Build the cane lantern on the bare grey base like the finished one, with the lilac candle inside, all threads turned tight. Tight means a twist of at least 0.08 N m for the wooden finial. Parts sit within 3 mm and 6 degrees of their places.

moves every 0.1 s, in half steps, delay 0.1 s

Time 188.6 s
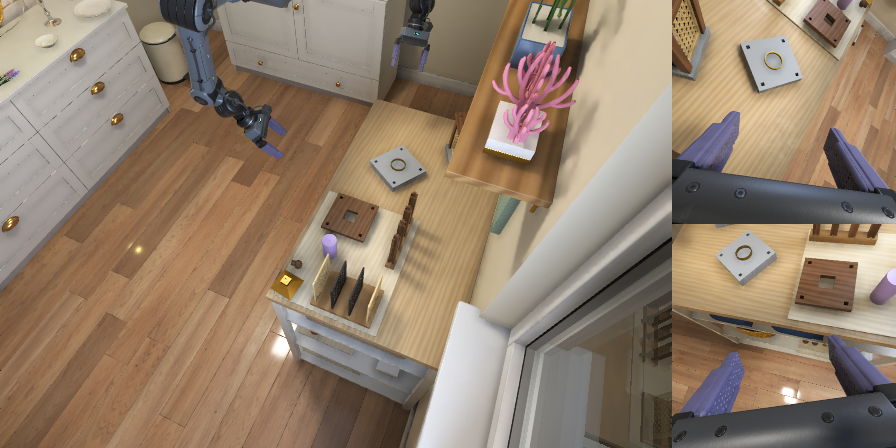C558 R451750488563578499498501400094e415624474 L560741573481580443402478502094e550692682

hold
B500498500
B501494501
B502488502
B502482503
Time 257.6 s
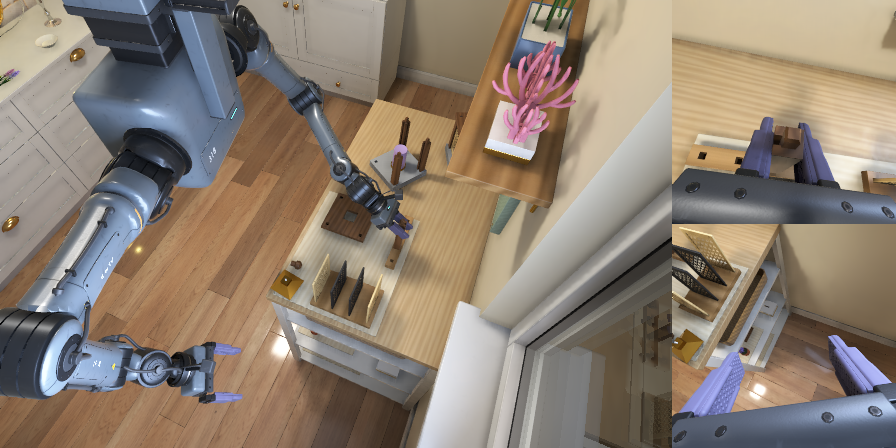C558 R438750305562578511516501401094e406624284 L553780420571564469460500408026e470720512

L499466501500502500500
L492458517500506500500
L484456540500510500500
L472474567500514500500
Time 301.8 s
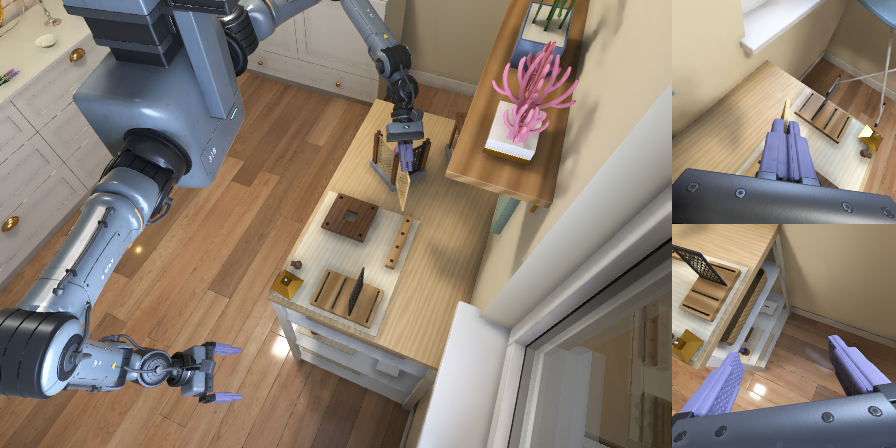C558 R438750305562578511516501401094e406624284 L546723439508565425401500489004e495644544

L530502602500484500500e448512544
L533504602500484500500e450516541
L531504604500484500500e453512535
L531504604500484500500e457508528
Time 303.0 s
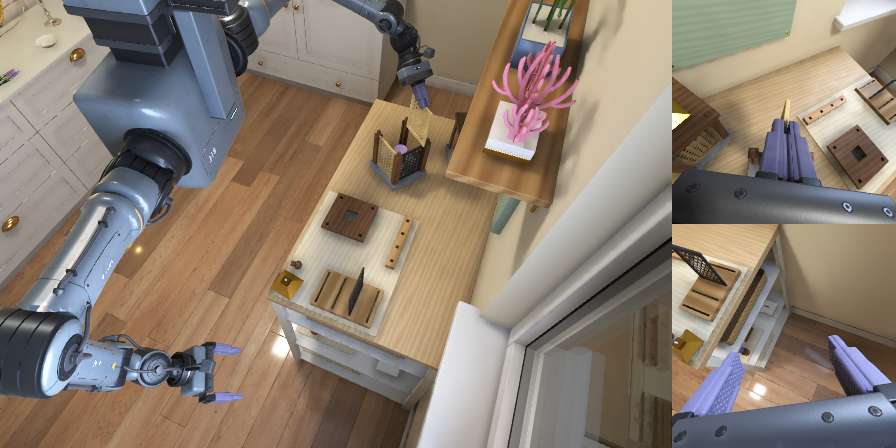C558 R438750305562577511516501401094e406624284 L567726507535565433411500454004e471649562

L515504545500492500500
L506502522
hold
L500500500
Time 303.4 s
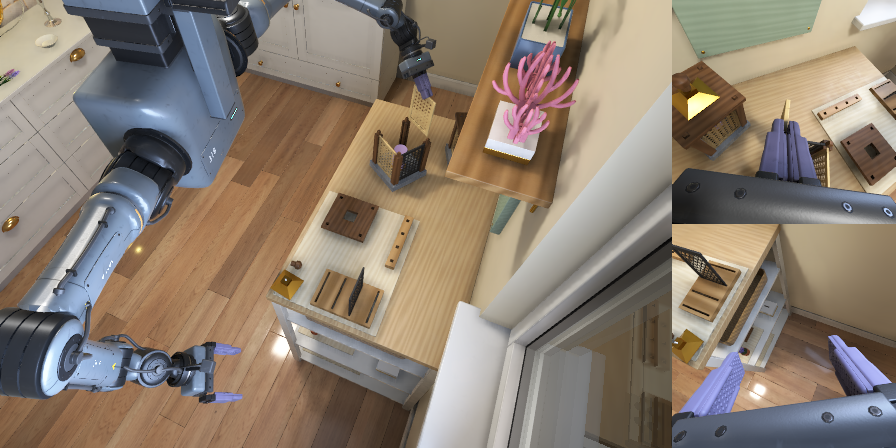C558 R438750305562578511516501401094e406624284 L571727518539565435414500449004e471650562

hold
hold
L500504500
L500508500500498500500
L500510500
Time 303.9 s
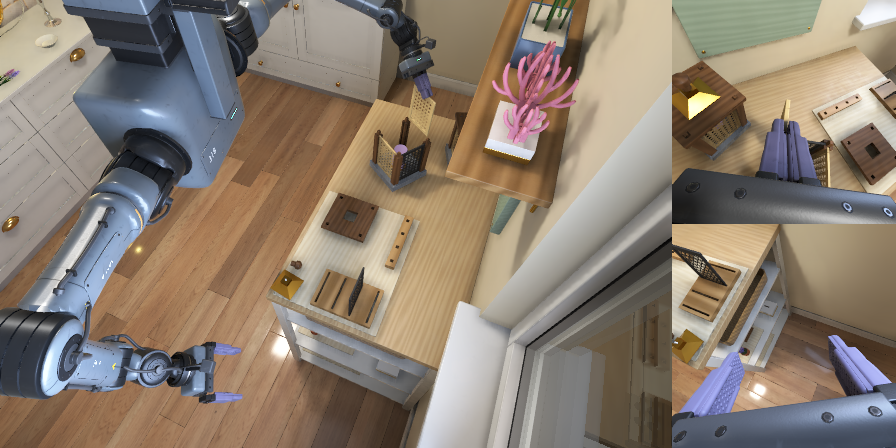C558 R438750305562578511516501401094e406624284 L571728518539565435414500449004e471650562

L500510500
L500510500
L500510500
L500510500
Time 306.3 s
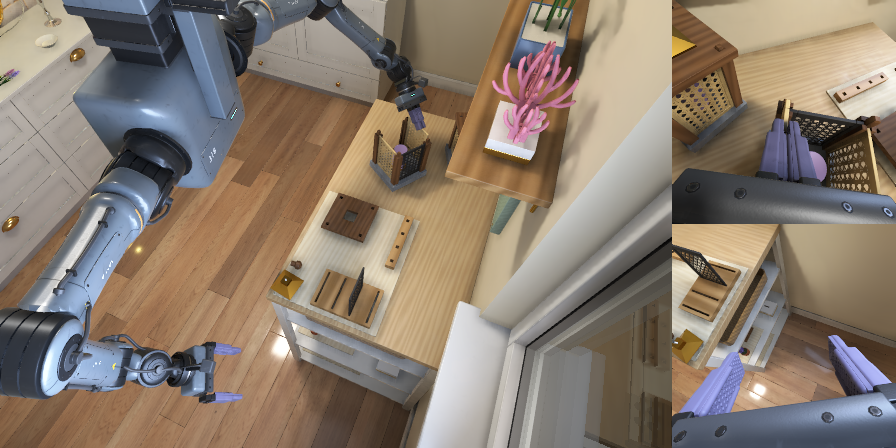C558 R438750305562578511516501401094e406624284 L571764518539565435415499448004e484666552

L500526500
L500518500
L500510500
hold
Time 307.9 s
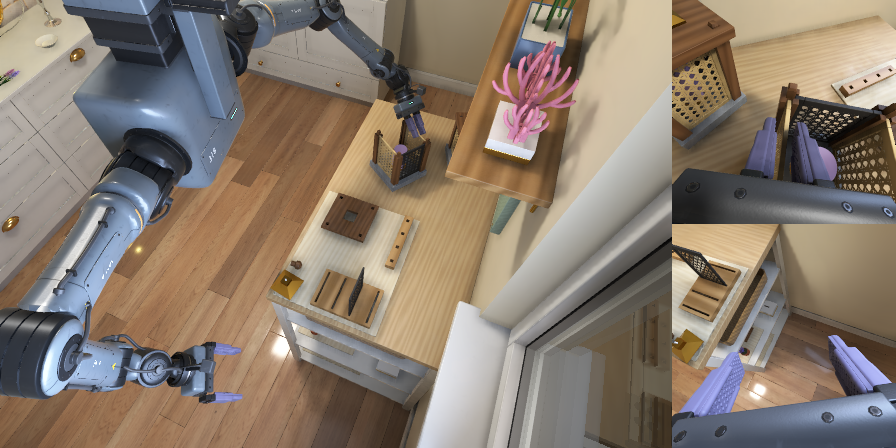C558 R438750305562578511516501401094e406624284 L571771518539565435415499448022e485671549

hold
hold
L495482506
L490464513
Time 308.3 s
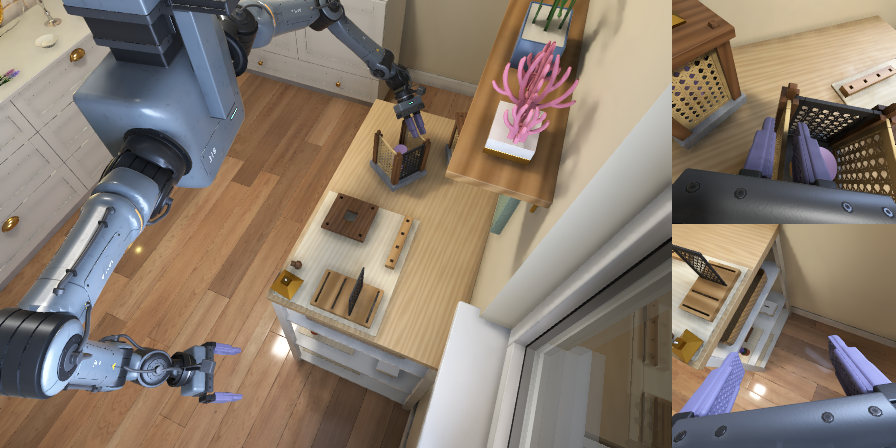C558 R438750305562578511516501401094e406624284 L571771518539565435415499448022e485671549

L489450520
L486444515500502500500
L477448489500506500500
L470458458500512500500
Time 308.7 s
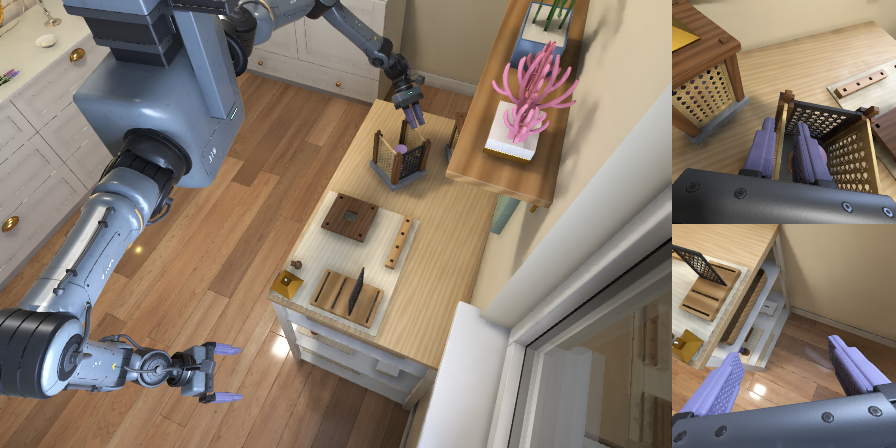C558 R438750305562578511516501401094e406624284 L568761521539565435415500448022e481663555

L465480426500518500500
L463498402500520500500
L461508392500520500500
L461510392500520500500
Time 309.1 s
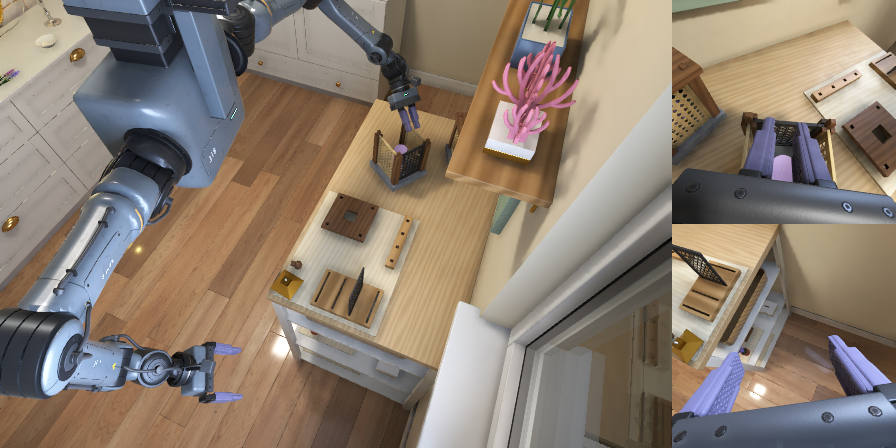C558 R438750305562578511516501401094e406624284 L561756507532565431409500458022e478659557

L463508394499520501500
L463508394499518501500e532500478
L461508395500518500500e535502475
L461508395499520499500
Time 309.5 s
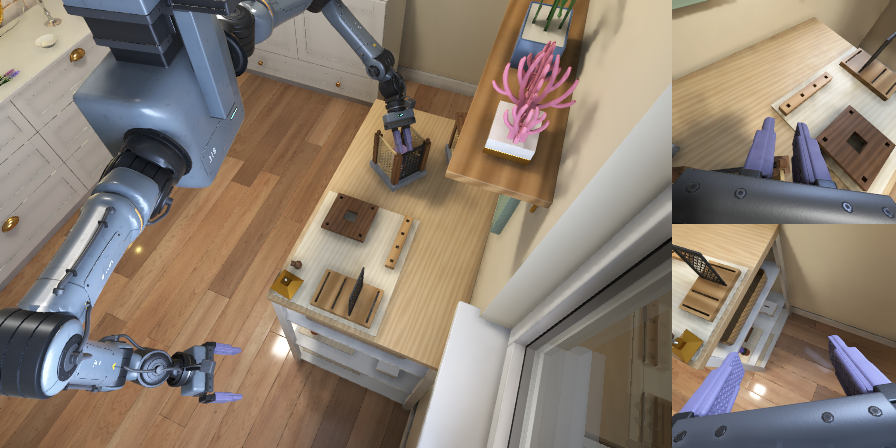C558 R438750305562578511516501401094e406624284 L552758483521565427404500472022e483659554

L460510396500520500500
L461508395500518500500
L464506395500518500500
L461508395500520500500
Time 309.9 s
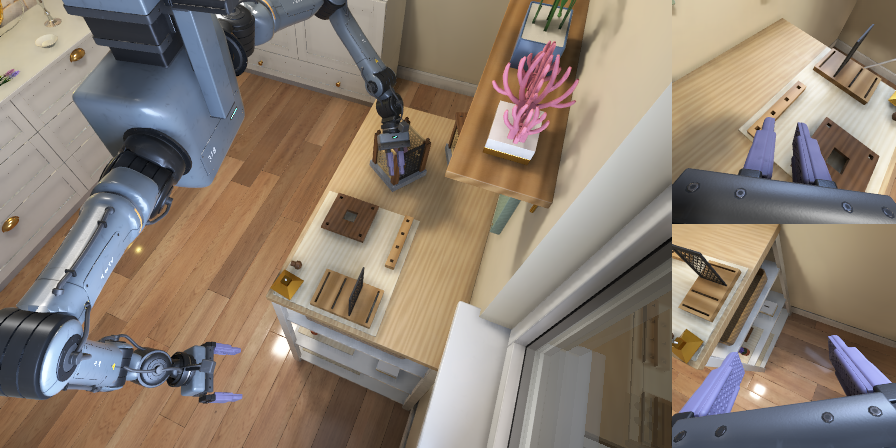C558 R438750305562578511516501401094e406624284 L544759460511565425401500486022e491661547

L461508395500520500500e545514446
L461508395500518500500e546512442
L463508396500518500500e543512439
L462508398500518500500
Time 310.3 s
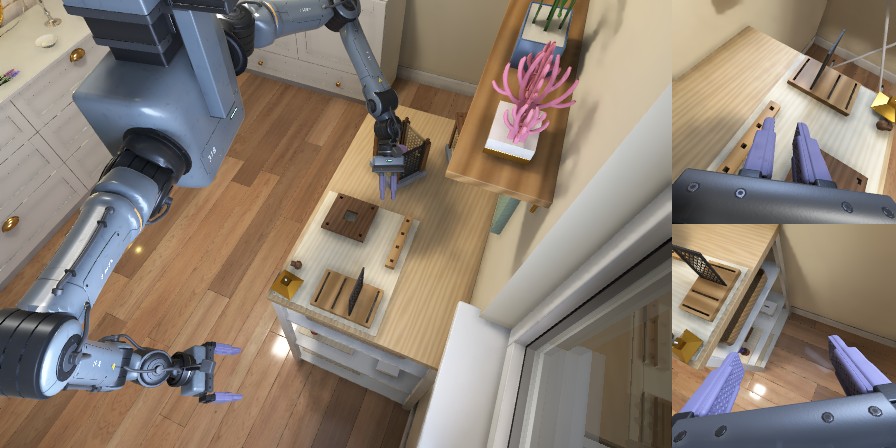C558 R438750305562578511516501401094e406624284 L535761437499565424400500501022e500665535

L463508396499520499500
L460508396500520500500
L460508396500518500500
L463508396500518500500
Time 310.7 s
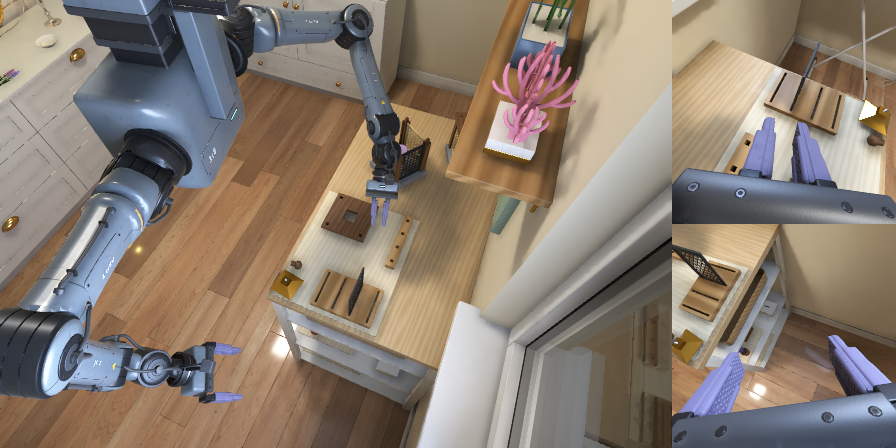C558 R438750305562578511516501401094e406624284 L526763414488565425401500516022e509669520

L463508396500518500500
L463506396500518500500
L463508402500518500500
L466508410500518500500e507510408
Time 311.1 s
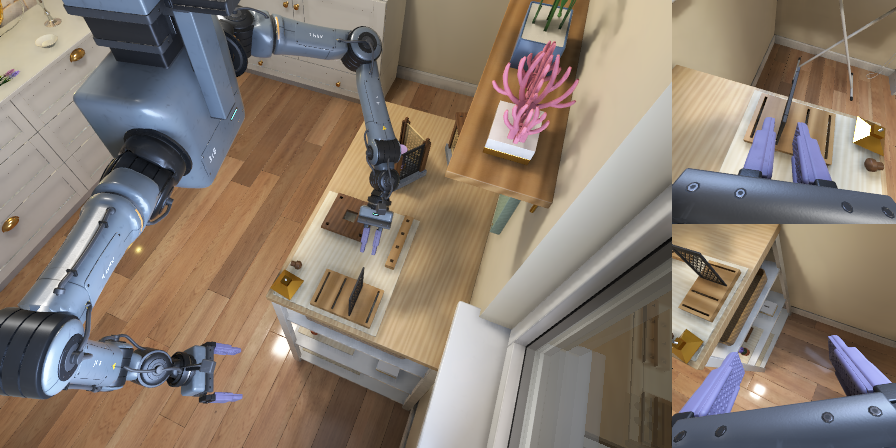C558 R438750305562578511516501401094e406624284 L518765391478565427404500529022e513674500

L475506430500514500500e502506425
L484502452500508500500e499504452
L491502478e498504479
Le500500494
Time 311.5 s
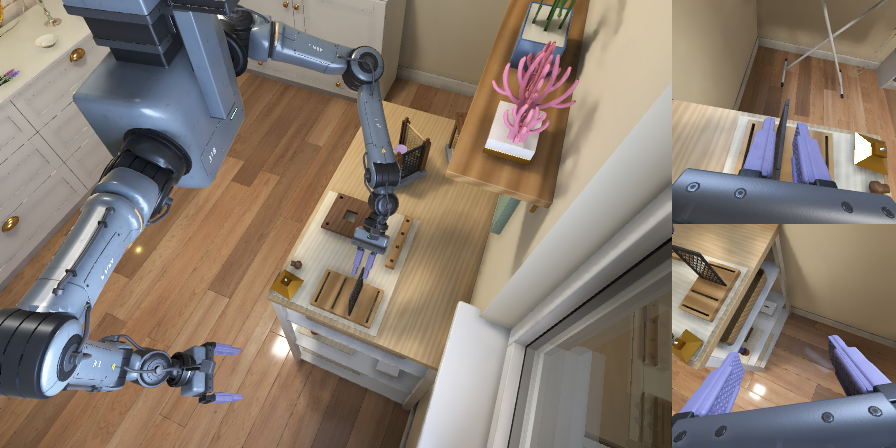C558 R438750305562578511516501401094e406624284 L512766375470564430408500539022e514676484

hold
hold
L497512494
L494524489497500500500
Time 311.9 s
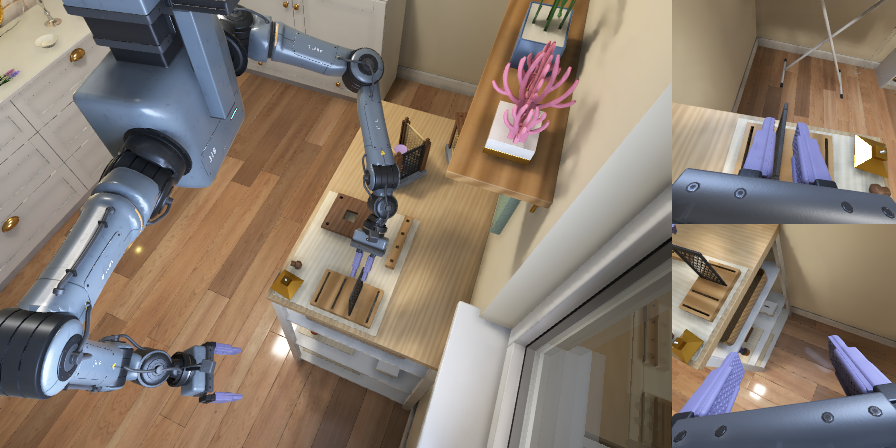C558 R438750305562578511516501401094e406624284 L511766375470565430408500539022e514676483

L491532486
L493534487
L493528487
L494522489
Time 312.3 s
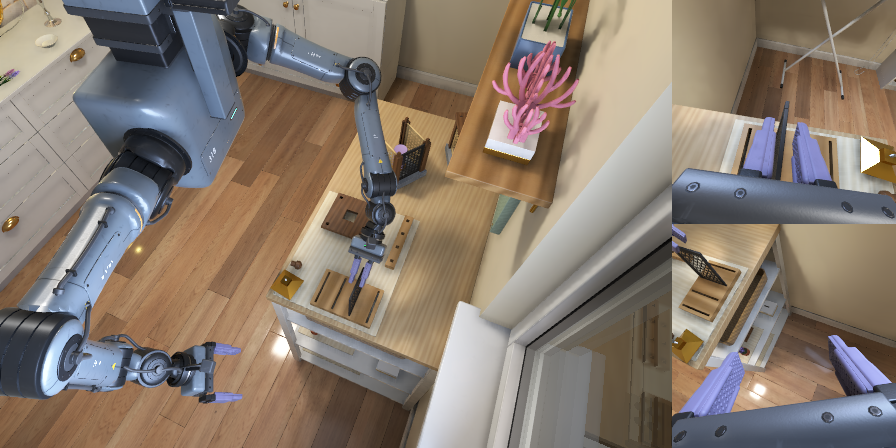C558 R438750305562578511516501401094e406624284 L510773372470564429408500539022e512681479

hold
hold
hold
L500500500500500500478
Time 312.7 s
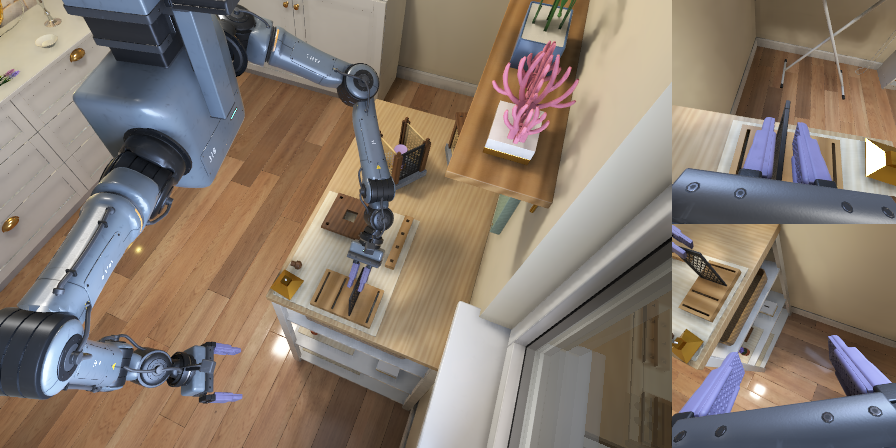C558 R438750305562578511516501401094e406624284 L509775370470564429408500539022e511683477

hold
hold
hold
hold
hold
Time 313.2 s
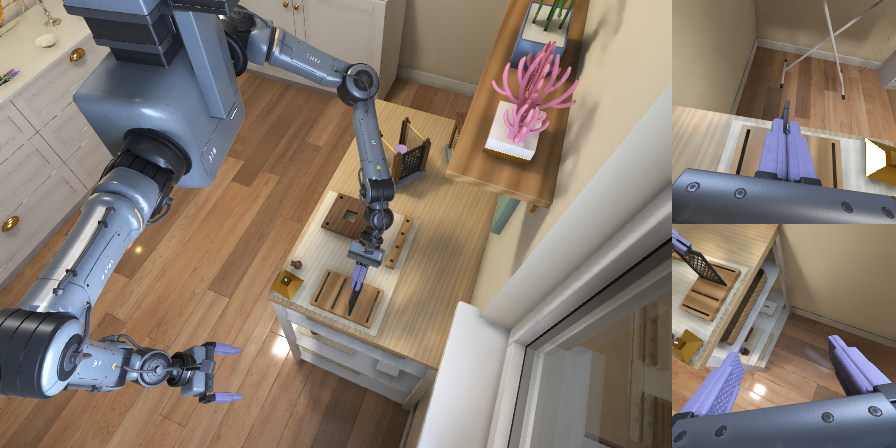C558 R438750305562578511516501401094e406624284 L509775370470564429408500539005e511683477

hold
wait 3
L500490500
L500480500
L501474501
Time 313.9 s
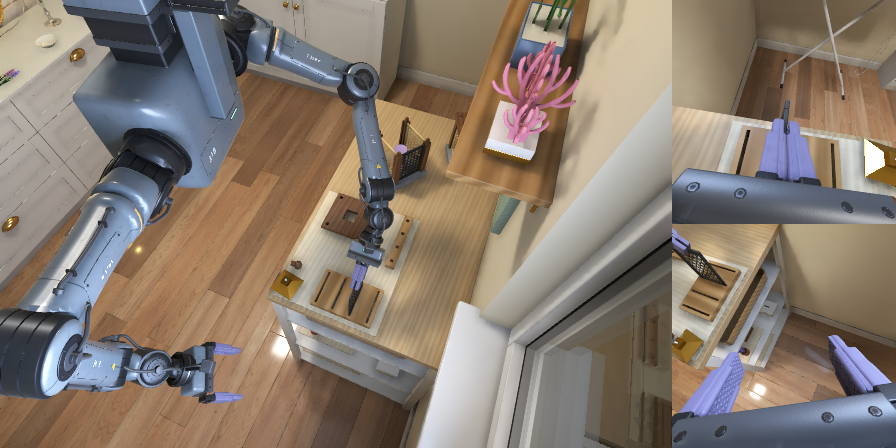C558 R438750305562578511516501401094e406624284 L509774370470564429408500539004e511682478

L501466501
L505450510500492500500
L509436520500482500500
L514432538500472500500
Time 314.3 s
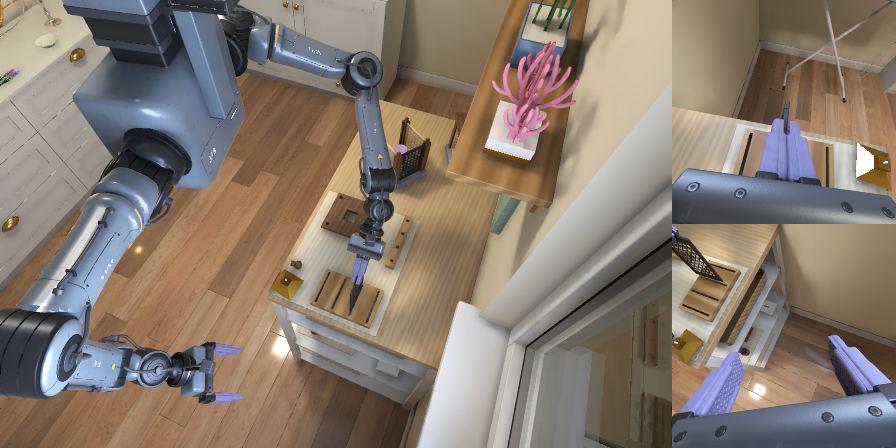C558 R438750305562578511516501401094e406624284 L510765372473564428406501535004e513677482

L518434550500466500500
L519438559500464500500
L520438557499464501500
L522440559499464501500
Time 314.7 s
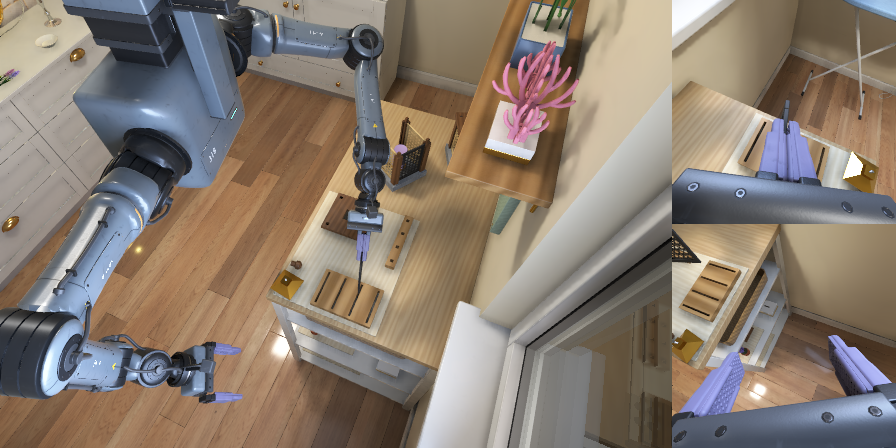C558 R438750305562578511516501401094e406624284 L514750383493564423401501510004e514670501

L522438559500464500500
L520438560500462500500
L520440560500462500500e479466566
L520442563500464500500
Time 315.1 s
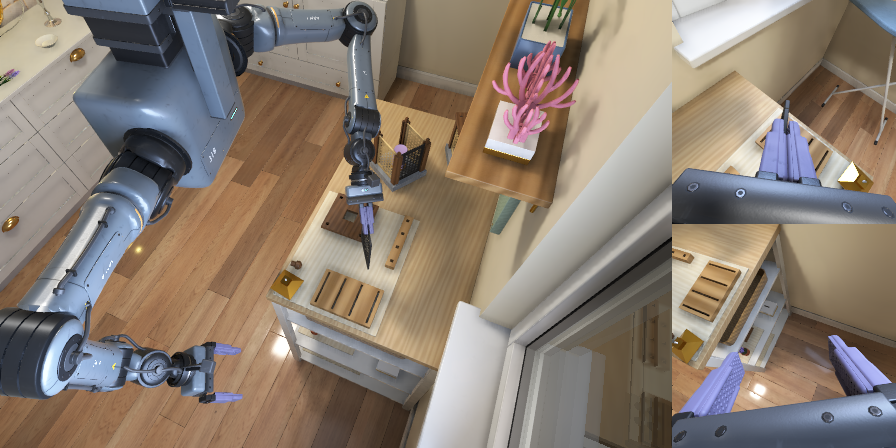C558 R438750305562578511516501401094e406624284 L518737396515564424402500481004e510665518

L520446563500464500500
L520452566500464500500
L522458570500464500500
L523462574500464500500
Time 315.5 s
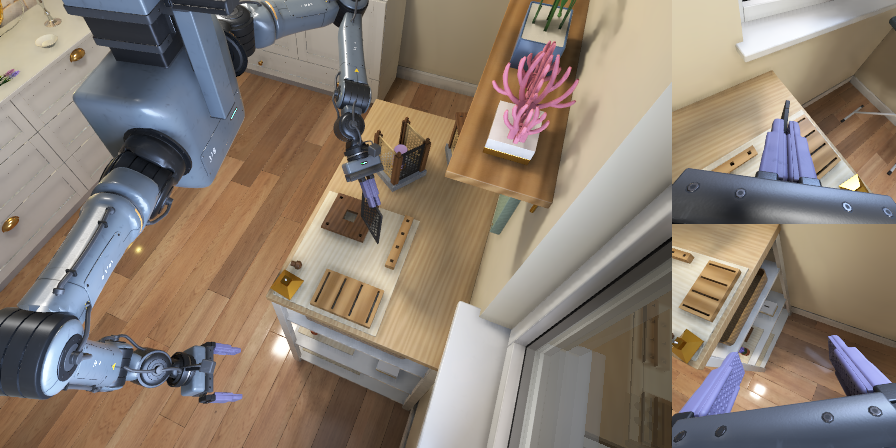C558 R438750305562578511516501401094e406624284 L523725411535563431411500455004e505658531

L524468577500464500500e466474548
L524476580500462500500
L524482583500462500500
L522488587500464500500
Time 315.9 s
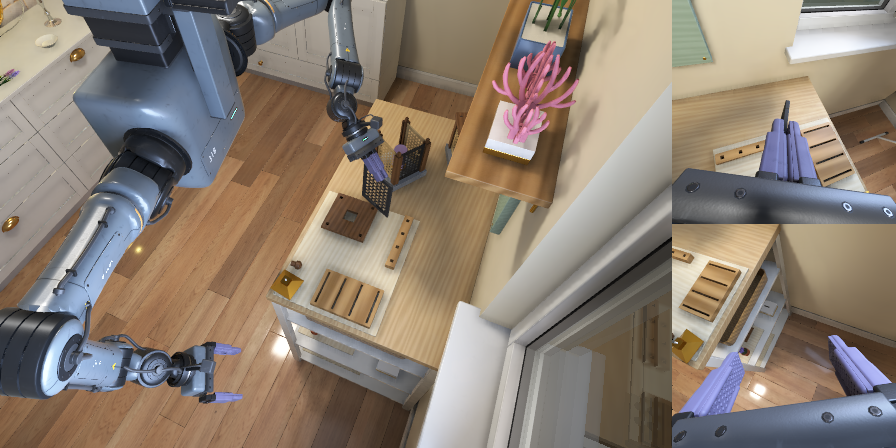C558 R438750305562577511516501401094e406624284 L528719428553563443427500432004e497654542

L524494591501464501500
L524498594501462501500
L524500594500462500500
L524502594500464500500
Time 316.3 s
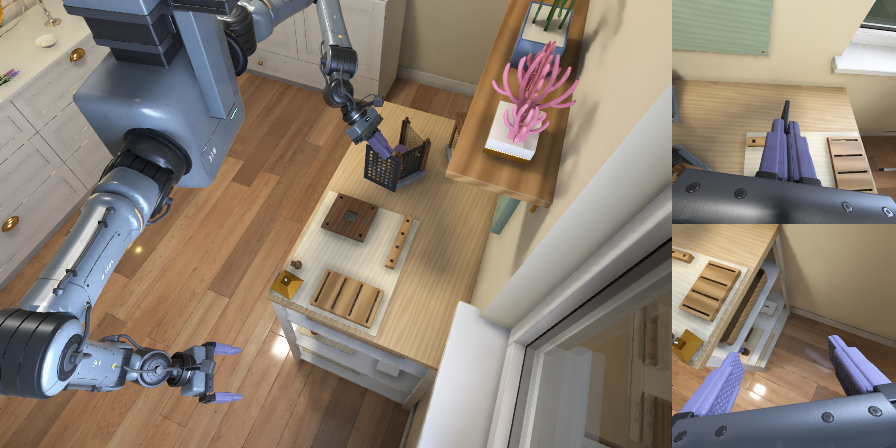C558 R438750305562578511516501401094e406624284 L534717448566564460448500414004e486653552

L524502594500464500500
L523504596500462500500
L521506597500462500500
L521508597500464500500
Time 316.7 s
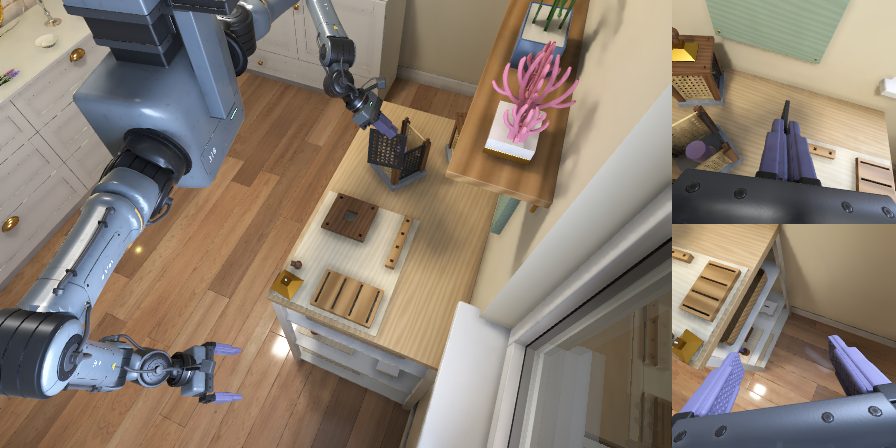C558 R438750305562578511516501401094e406624284 L539718470574564480474499403004e476652559

L521510594501464501500
L521512594503462500500
L521514594501462499500
L518516597500462500500
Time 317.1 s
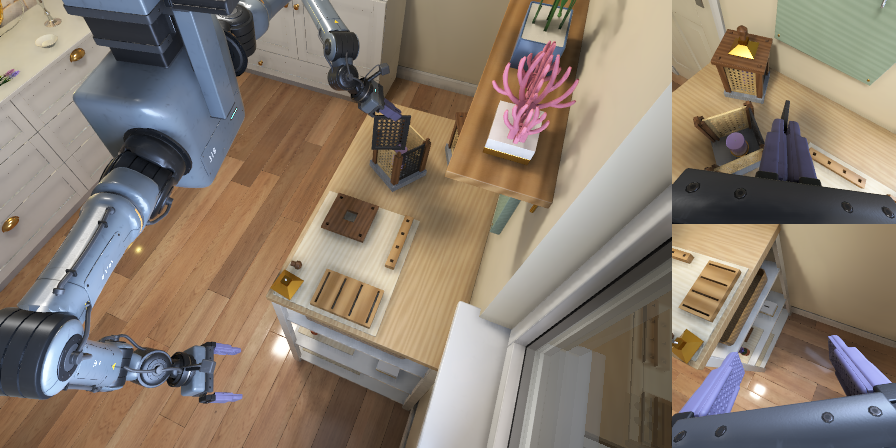C558 R438750305562578511516501401094e406624284 L544720490577564502502500400004e469652563

L517516596500464500500
L518518594500464500500e497494500
L517520593500464500500
L518518589500464500500
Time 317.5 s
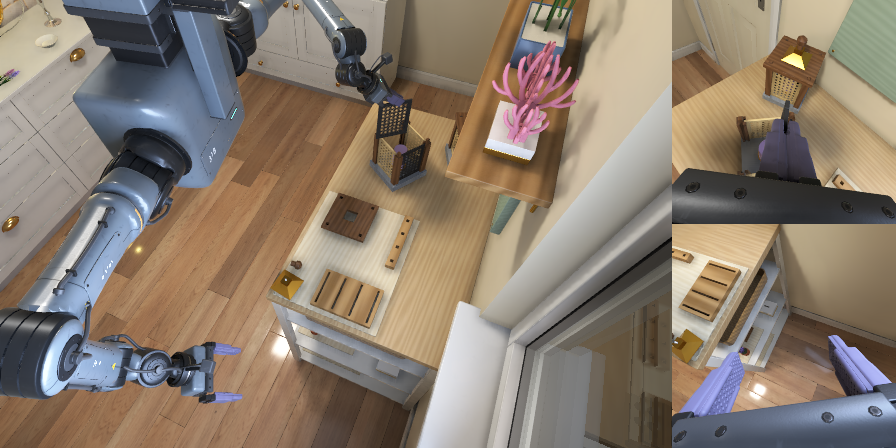C558 R438750305562578511516501401094e406624284 L548724511574564522529499404004e467652564

L514518582501466501500
L512512563501474501500
L507510542500484500500
L502506521500492500500
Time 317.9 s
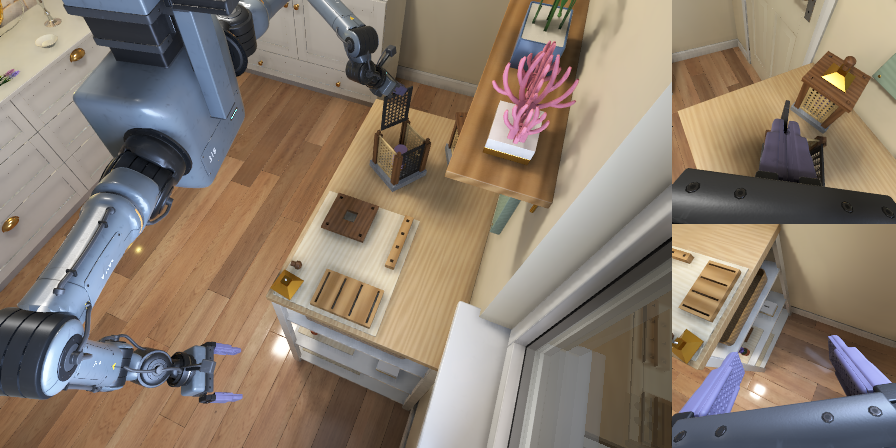C558 R438750305562578511516501401094e406624284 L551727527567564538550500413004e469652563

hold
hold
L500500500
L499502504501500499500
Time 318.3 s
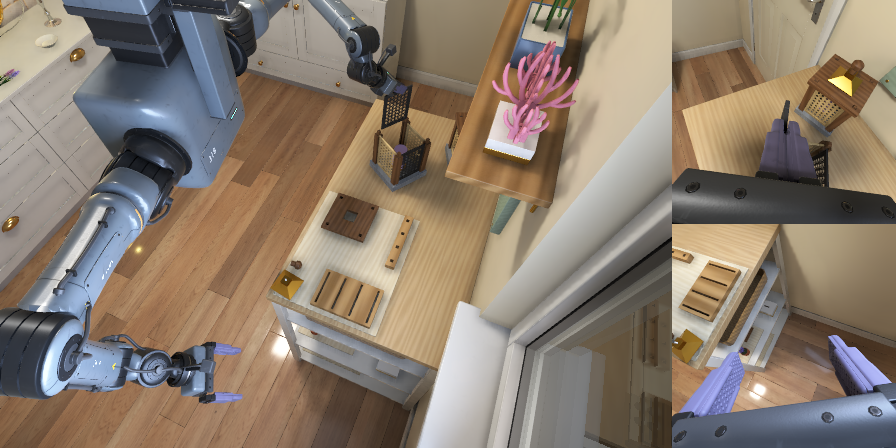C558 R438750305562578511516501401094e406624284 L551728529566564539551500414004e469652563

L497506506503498500500
L497510503
L499510501
L499512501
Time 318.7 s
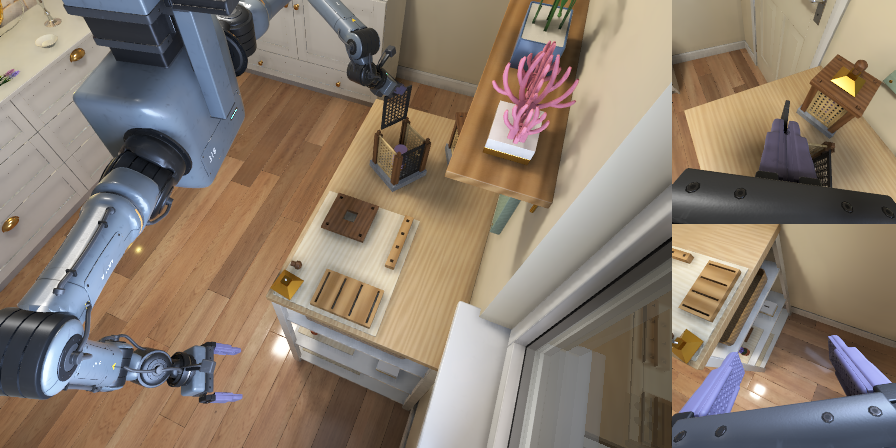C558 R438750305562578511516501401094e406624284 L551729530566563541552501415004e469652563

L500512500
L501510499
L500510500
L500510500
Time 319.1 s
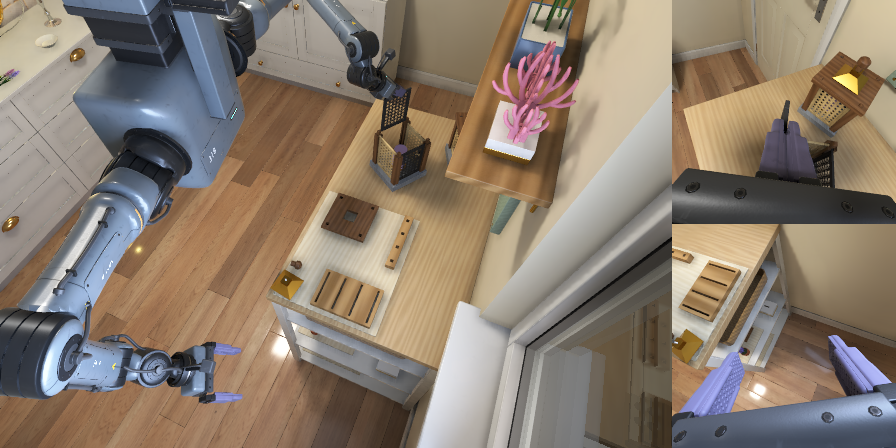C558 R438750305562578511516501401094e406624284 L551731530566563541552501415004e470653562

L500510500
L500510500
L500510500
L500506500
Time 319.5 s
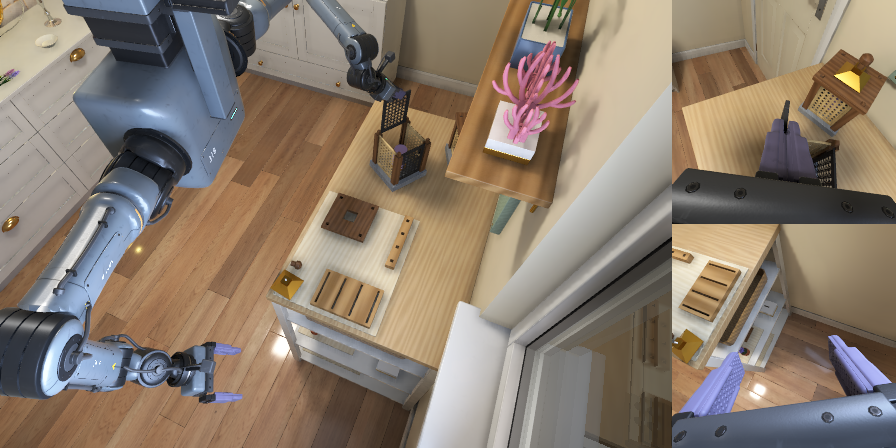C558 R438750305562578511516501401094e406624284 L551734530566563541552501415004e470653562

hold
hold
L499522501
L500546500
